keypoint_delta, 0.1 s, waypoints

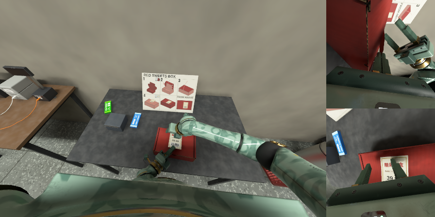R 56 627 312, -30 91 29, 94 34 -9, 56. L 56 634 215, 67 15 73, 4 -99 17, 0. Base. Head 5 51. Camera 1537, 0 78 63, 100 0 0

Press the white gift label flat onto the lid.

R500512500500500500500500500 L501499500498507500498498501 B500500500
